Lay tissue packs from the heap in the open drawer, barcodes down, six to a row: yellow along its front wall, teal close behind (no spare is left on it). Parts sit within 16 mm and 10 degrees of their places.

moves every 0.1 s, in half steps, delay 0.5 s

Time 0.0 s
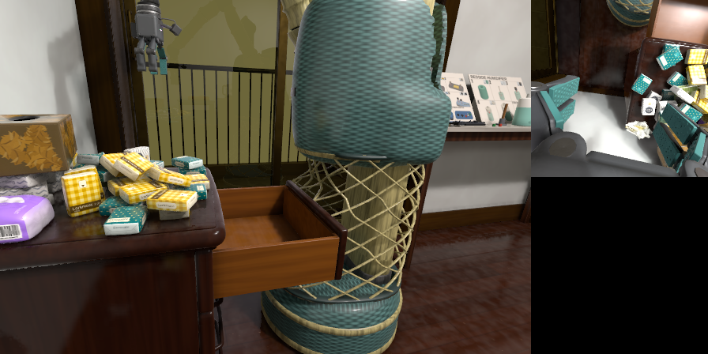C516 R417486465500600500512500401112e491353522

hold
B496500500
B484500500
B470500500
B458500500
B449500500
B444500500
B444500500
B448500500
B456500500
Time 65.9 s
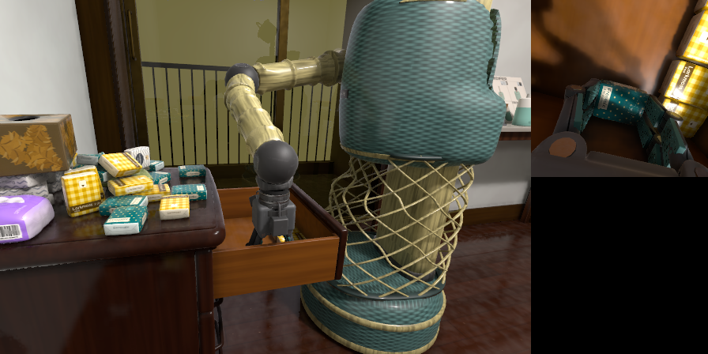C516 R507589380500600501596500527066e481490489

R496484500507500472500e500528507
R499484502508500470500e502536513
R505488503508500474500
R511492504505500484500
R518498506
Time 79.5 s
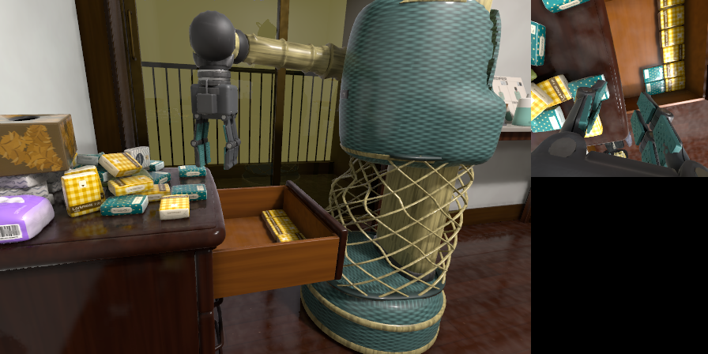C516 R475531390501600500599499483049e470460509

R487500499499484502500
hold
hold
R500500500
R500502500
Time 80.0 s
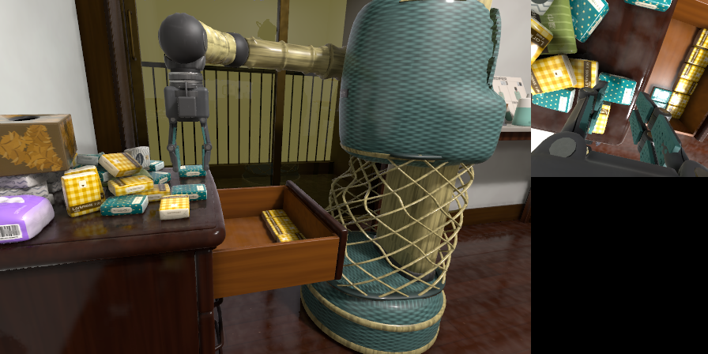C516 R461533389501600500596499530045e470463508

R500514500
R501530498
R499540497e501526498
R498542499e500528500
R500538500498500499500e500522500
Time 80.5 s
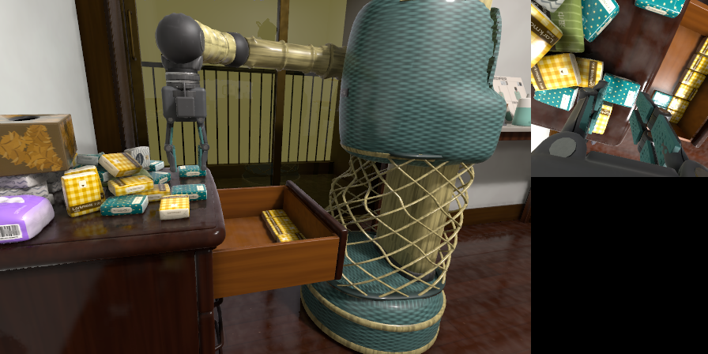C516 R461533389500600500595500531045e470463508

R503530499e497516501
R514518504e496510507
R526508508500500500497e494504510
R531504511e494498510
R529504510500500500490e494498510
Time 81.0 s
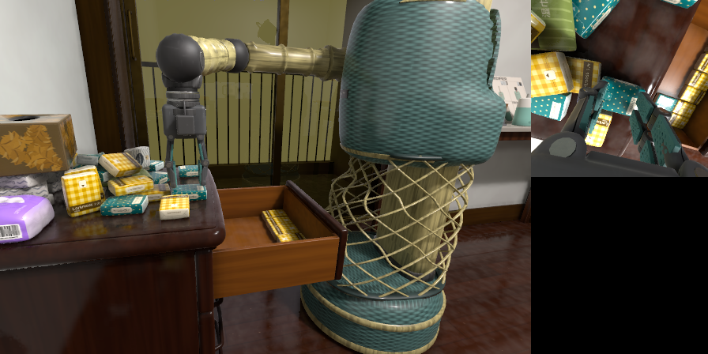C516 R461542389501600500595499531045e471467507

R519496507501500498505e498500508
R508484502501500498540e499490502
R503488499501500498540e500494500
R500492500500500500527
hold
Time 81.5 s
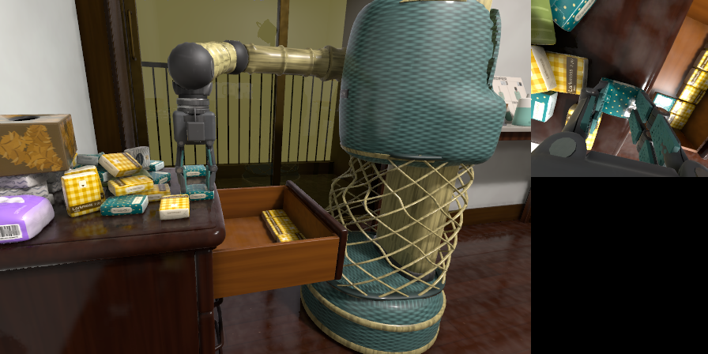C516 R466545390500600499595500531040e470469509

R500500500
R500512500
R500524500
R500530500
R501526498e501520498
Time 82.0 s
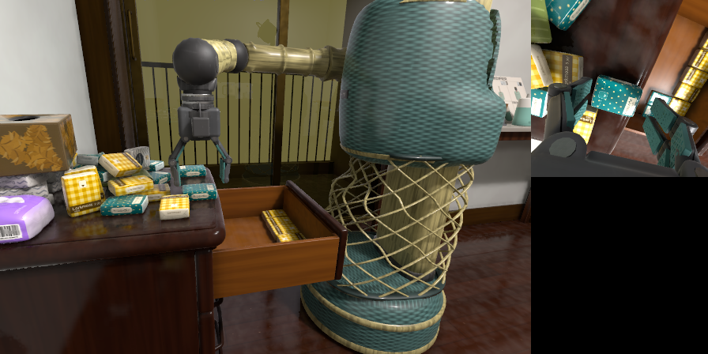C516 R467542390501600499595500531087e470467510

R501514498
R500504500
hold
R500500500500500500477
hold
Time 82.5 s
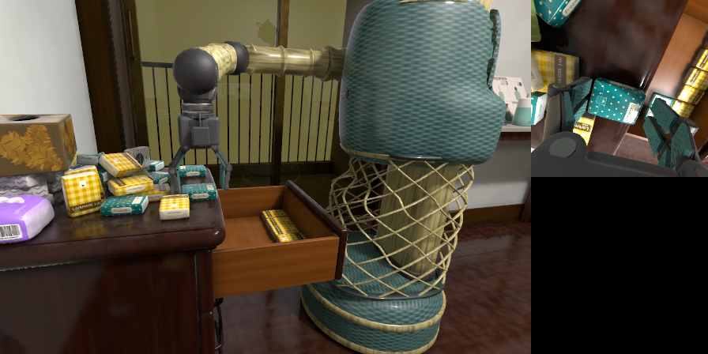C516 R467547390501600499595500531087e470469509

hold
hold
R500490500
R500470500
R500450500e497476501
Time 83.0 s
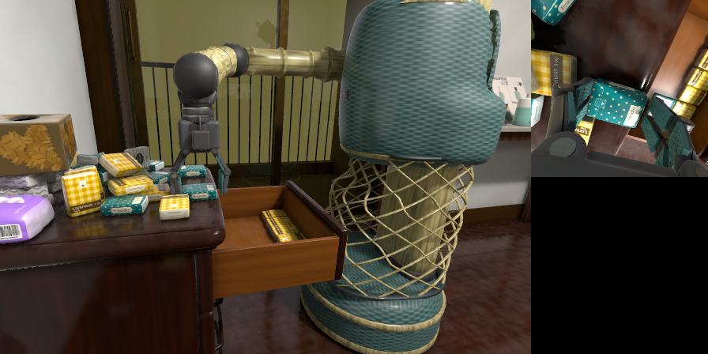C516 R467549390501600499595500531072e470471509

R500442500e499474502
R499456502
R500478500
hold
hold
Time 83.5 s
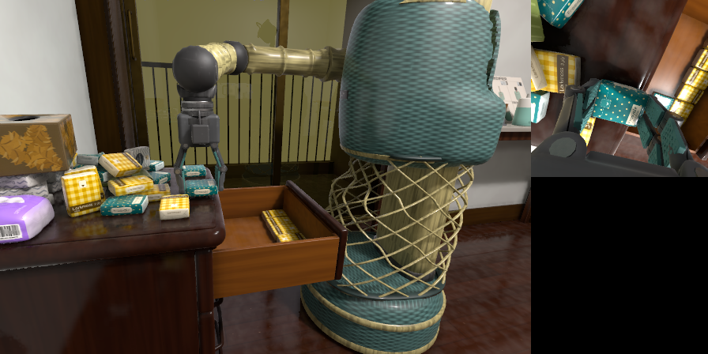C516 R467544390501600499595500531066e470469509

hold
R505478503
R510454506e499474506
R524432514500502500500e496466514
R539424520e496458523
R557426528502502501500e497454526
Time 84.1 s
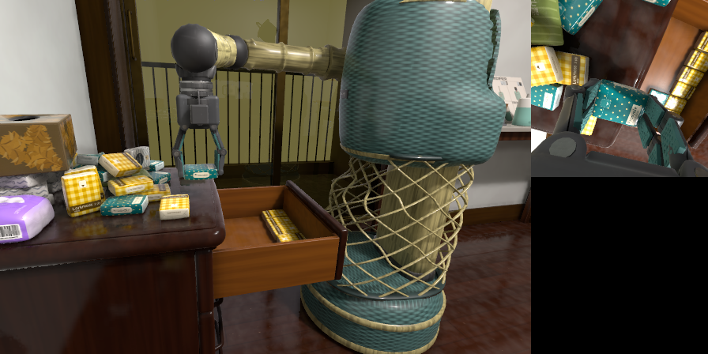C516 R467537390501600499595500531066e470464510

R570446535503502499500e497464526
R566500533501502498500e494494522
R556556527501502498500e494520515
R542592519501502498500e494544506
R530600515e496554500
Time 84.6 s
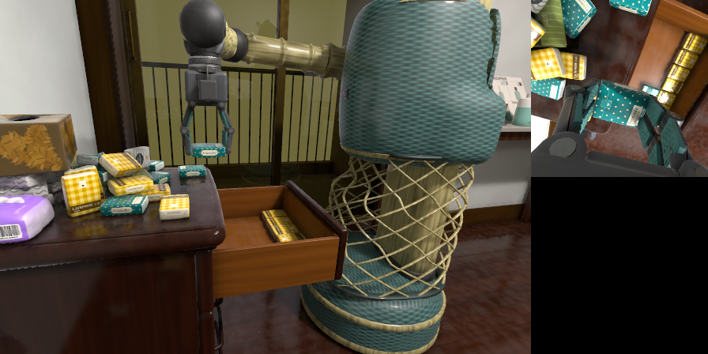C516 R472523393500600499595500530066e469457514

R523604513500502500500e498556496
R519604511e498556499
R520604509
R520600509e502554497
R520596509e503560499
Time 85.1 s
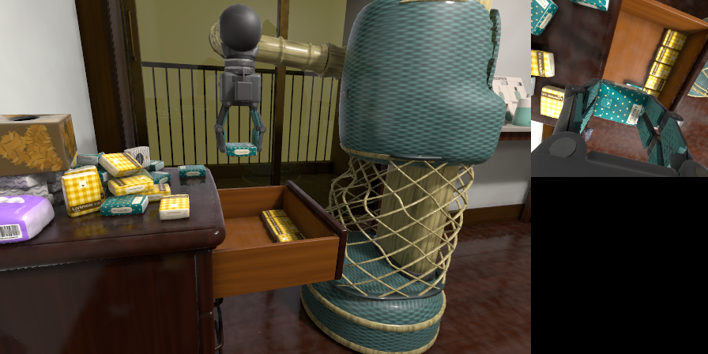C516 R488528401500600500596500528066e467457519

R521596512500502500500e505556496
R520592509e507552492
R520588509500500500500e506550497
R517578507e507546495
R511570504e508542493
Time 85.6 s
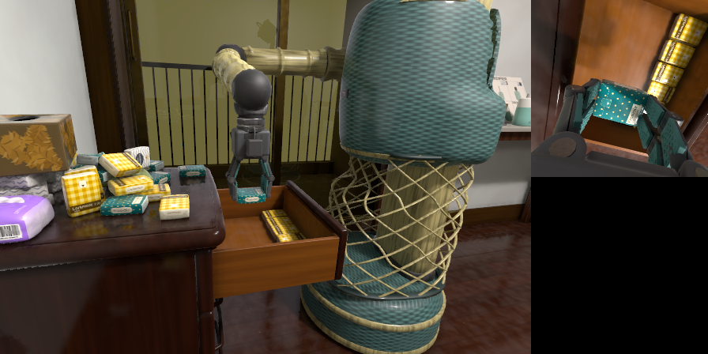C516 R494557404500600500596500527066e467472518

R509556501e507534495
R503540499500500500512
R501520498
hold
hold
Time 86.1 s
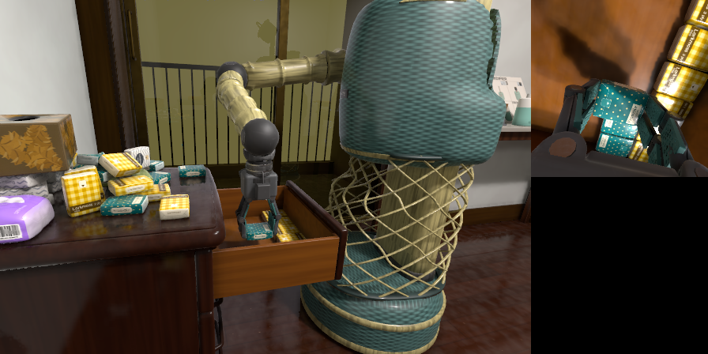C516 R499582406500600500596500527066e469486516

R500498500501500498500
R497494501504500486500
R498486499507500472500e501520510
R498484499508500470500e503524506
R504488500508500474500e504524505
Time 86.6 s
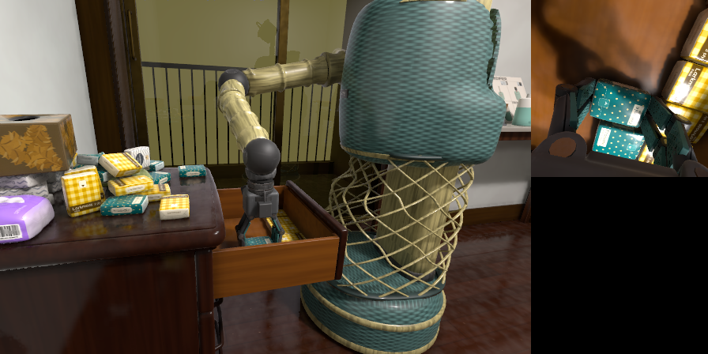C516 R500591406500600500596500527078e471492515

R512492503505500484500
R516498505
R518500506
R518500506
hold
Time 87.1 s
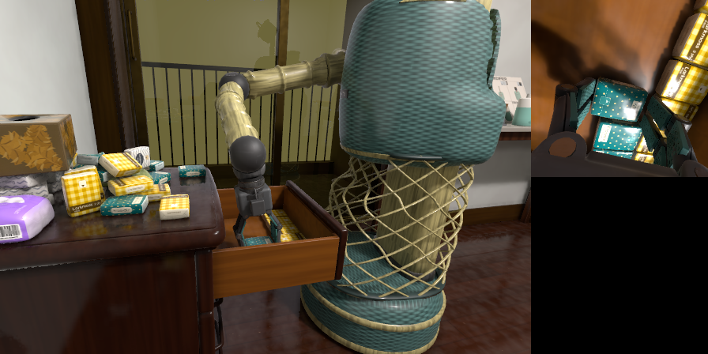C516 R499589406516599505595483526078e471495516

R504500500
hold
hold
hold
R497484498496500511500
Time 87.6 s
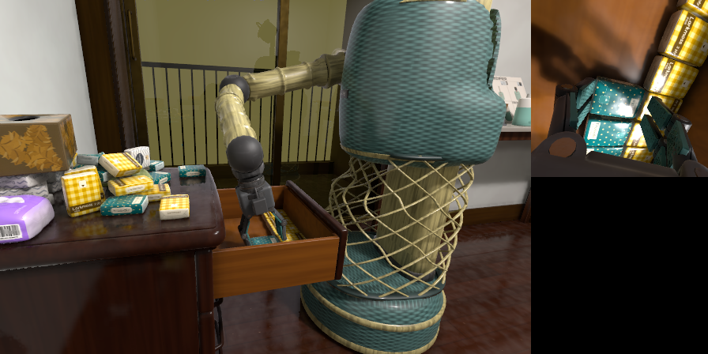C516 R504588407523597507593476526078e471497517

R494466499493500524500e490456501
R488442500492500530500e488438500
R481426501492500530500e487426506
R474410501496504519500e489428507
R471404502500508504500e490436513
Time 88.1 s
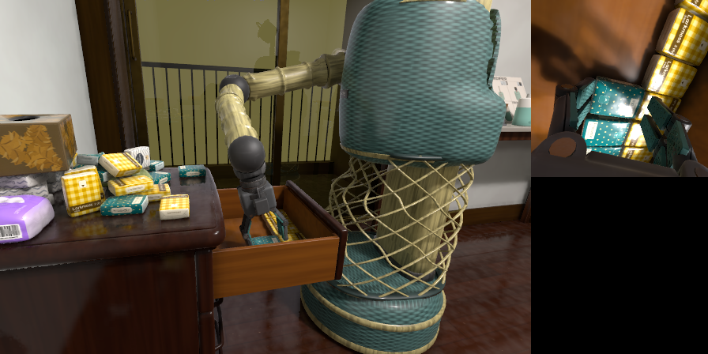C516 R504587407520598505594479526078e471494517

R470402499501514498500e492448518
R471402497501520498500e495452513
R474400497501524498500e495448513
R476400498502526497500
R474400497500526496500e498452511
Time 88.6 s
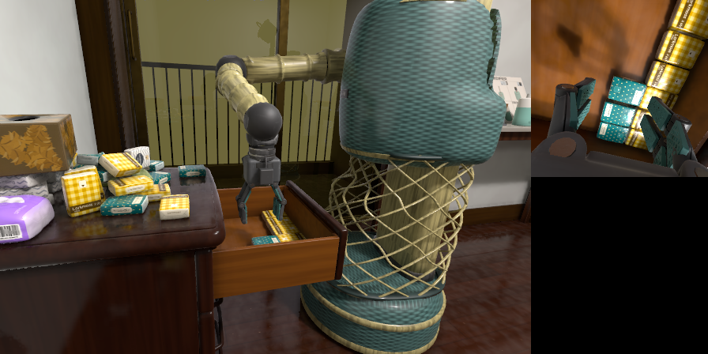C516 R499568407500600500597500525078e468480518

R472402496500528496500e499456513
R468404495500532496500e501452510
R459408495500536496500e502454508
R445420491500542496500e502462508
R432434491499548495500e501474510
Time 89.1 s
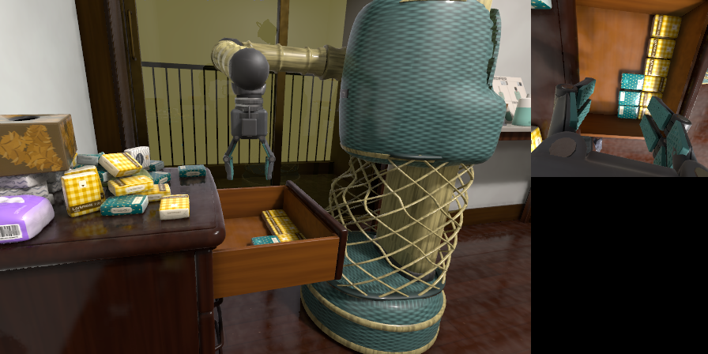C516 R492541407502600500600498504078e466464522

R423454490499554495500e500484507
R417474492498556496500e500492504
R412490489496554495500e499502506
R411502490496554495500e498508499
R409512489495554497500e498514499
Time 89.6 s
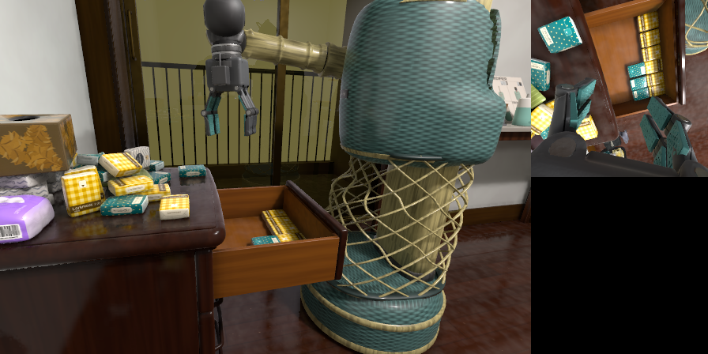C516 R478514405507600497593493465078e466451526

R410518488494552499500e499516495
R409522489496552500500e500516496
R409520489496554500500e501514487
R409520489493554500500e501512487
R409520489493554500500e502514485
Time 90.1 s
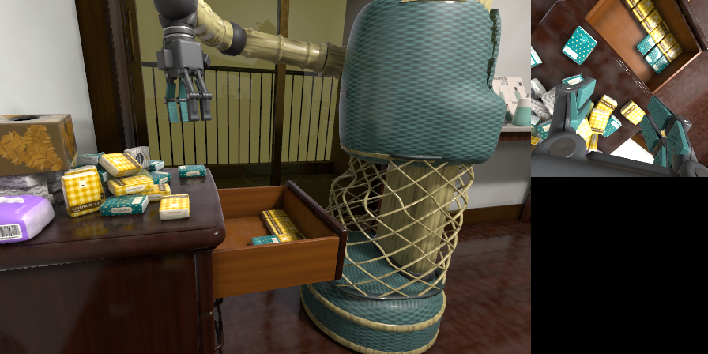C516 R456511403509599491566487426078e466451527

R412520489495552501500e504512477
R416520489494548503500e504512477
R433516492495538504500e504512481
R450510494496528502500
R474504497496516502500
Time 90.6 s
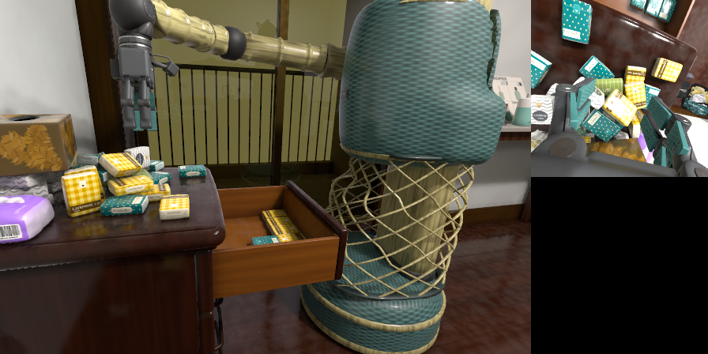C516 R431516400505598483521482404078e466455524

hold
hold
hold
R500514496502500501503
R500528493503500499500
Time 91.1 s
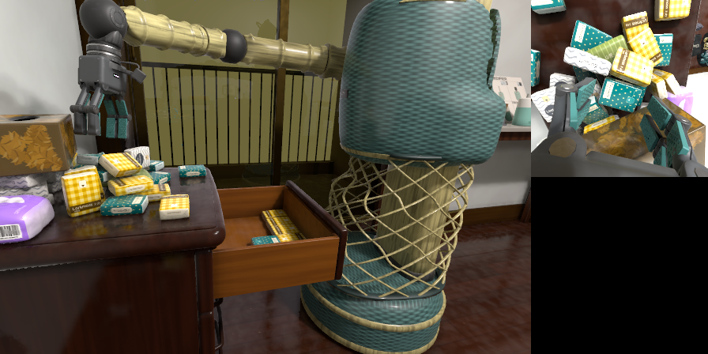C516 R413520398498598479485479403078e468458518

R502540489
R502542489503498499500e505524480
R500536493e503528483
R501528494503500499500
R500516496
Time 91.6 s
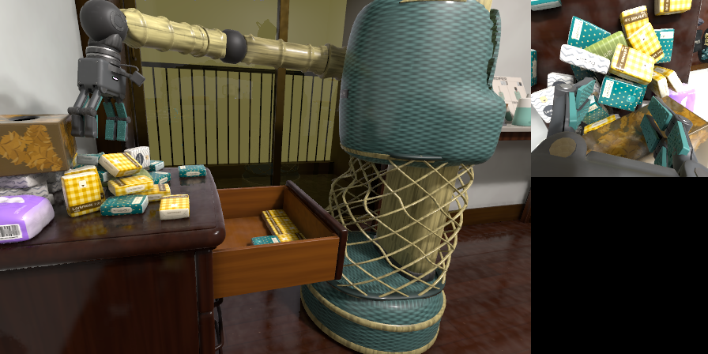C516 R412522397496598479485478404081e468459517

hold
hold
R500496500499500502483
R500498500
R502500501500500500500
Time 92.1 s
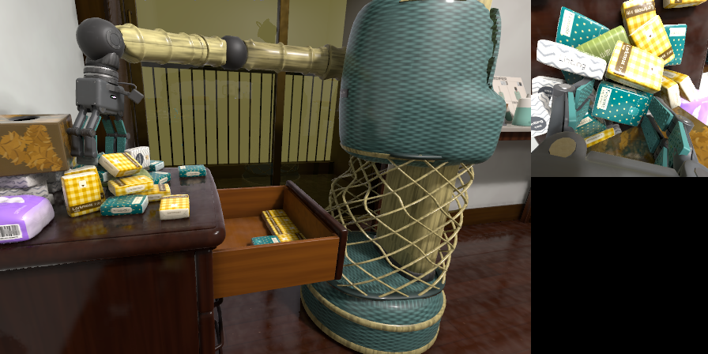C516 R413532395498598481485481403081e469464512

hold
R500496500
R500480504
R500460507
R501446510
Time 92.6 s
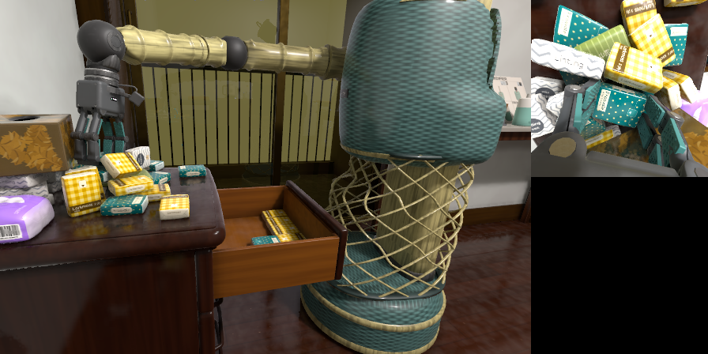C516 R413532395497598481485481403066e469465512

R501446510e497476512
R501466505
R501490503
hold
hold
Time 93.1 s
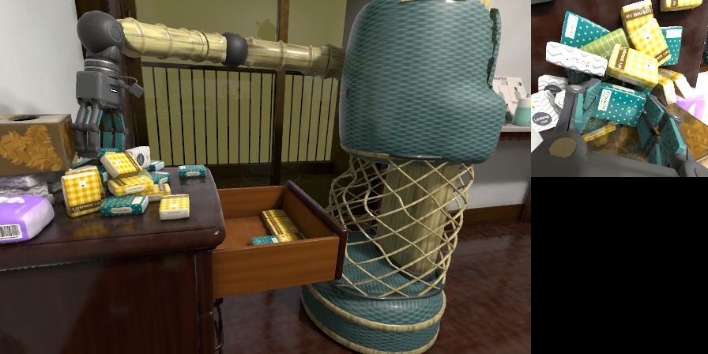C516 R413526396497598481485481403066e469462513

hold
hold
hold
hold
hold
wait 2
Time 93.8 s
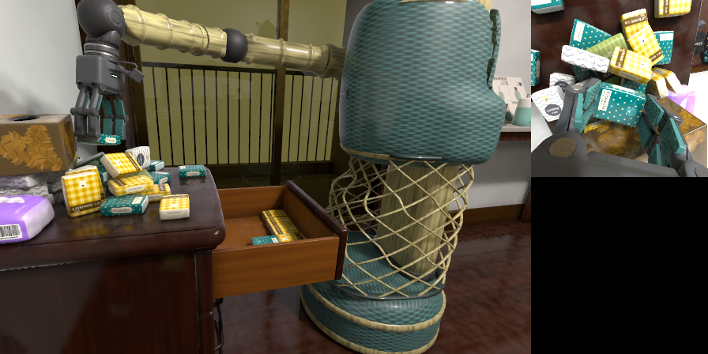C516 R413520397497598481485481403066e468458515

hold
hold
hold
hold
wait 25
R509480505500496500500
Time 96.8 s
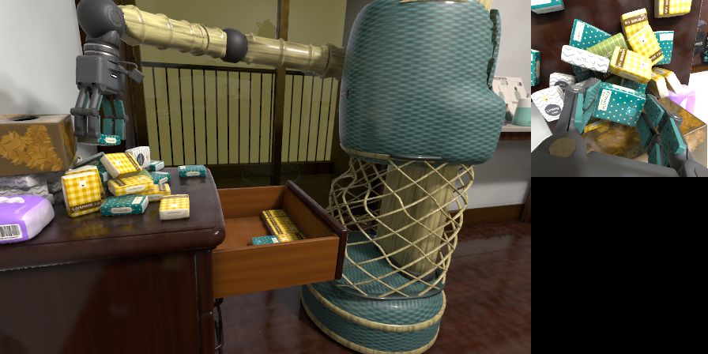C516 R413520397497598481485481403066e468458515

R519458511501490498500
R540444518503474499500e495472529
R564444521504460500500e494472538
R580448525504448500500e494470543
R591452527507442500500e497470537
R596454525507440500500e498472531
R597456524506438501500e498474527
R595456527506438501500e499476525
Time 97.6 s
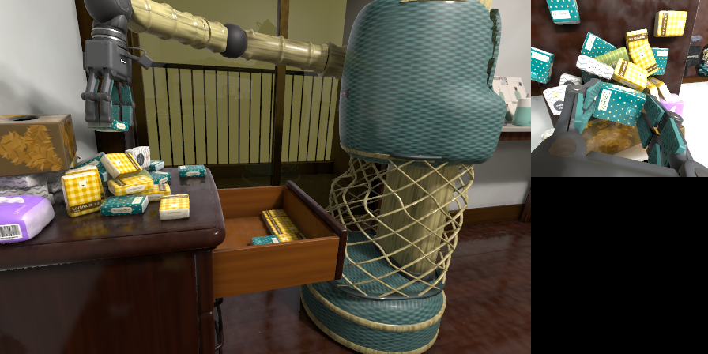C516 R419511400500598482499482402066e468454519

R595456527506438501500e501478519
R594460524506438501500e503476515
R594466524506438501500e503478511
R594484524505438503500e501488510
R590504524504440505500e498500511
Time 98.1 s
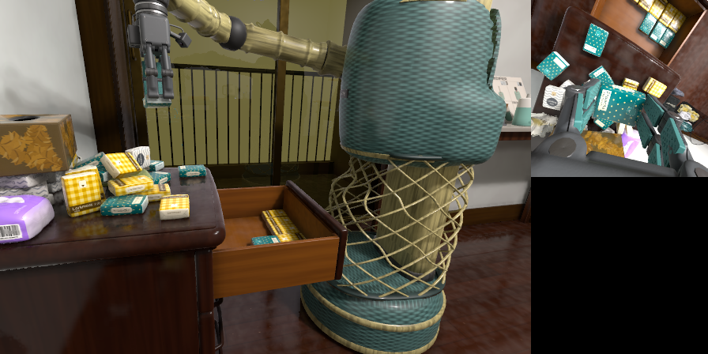C516 R444498407506599488551487415066e467446530

R579536523504442505500e496516507
R568566518503446502500e493536505
R549590512502458501500e491548499
R530600508502470501500e491552499
R520604505499478502500e493554496
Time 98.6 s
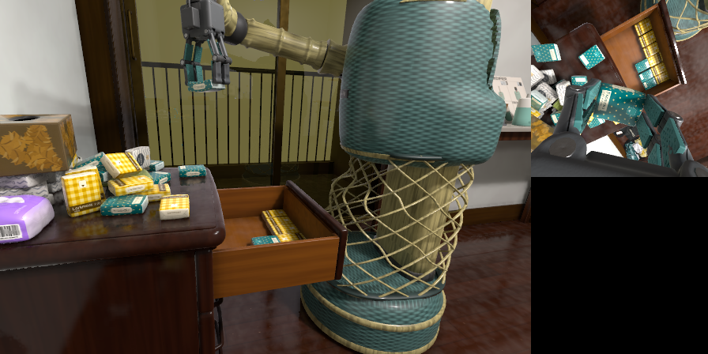C516 R470491414506600496590493457066e467440535

R516604505499480502500e494558499
R516604505500482500500e495560497
R514604504499482502500e497556498
R514604504499482502500e499552495
R513604505499482502500e500554493
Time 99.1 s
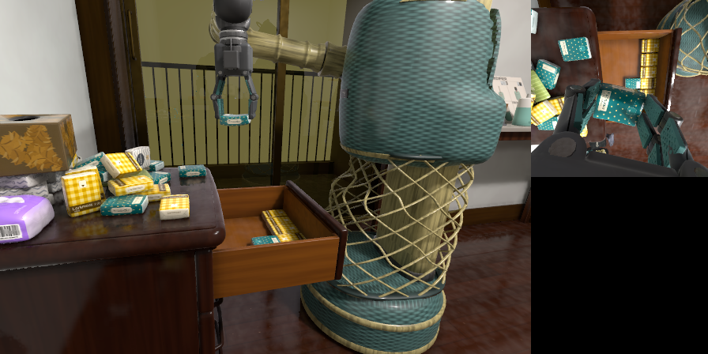C516 R484512418503600500600497496066e465449536

R514602504499482502500e501556494
R516600505499484502500e503558490
R518596506499488502500e504554493
R519596507499490502500e505550491
R520592505e506552494
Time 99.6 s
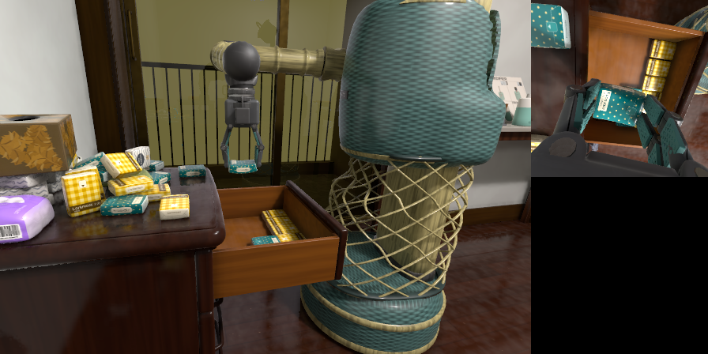C516 R487541419502600500599498514066e464464535

R520586505e507550492
R516578505e507548495
R510570503e507540495
R507556500e507532492
R505540499500500500513e506526494
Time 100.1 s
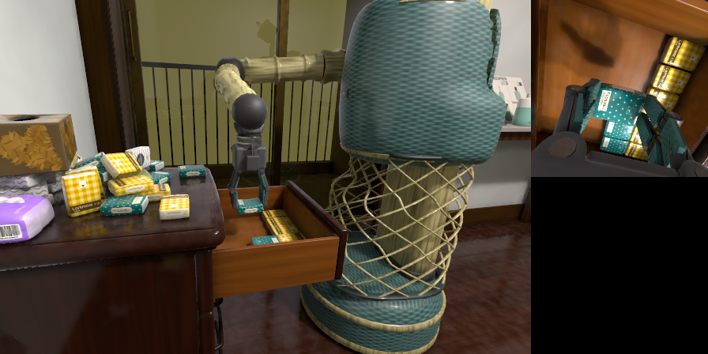C516 R492569420500600500596500526066e465479533

R501520498
hold
hold
R500498500501500498500
R498494499504498486500
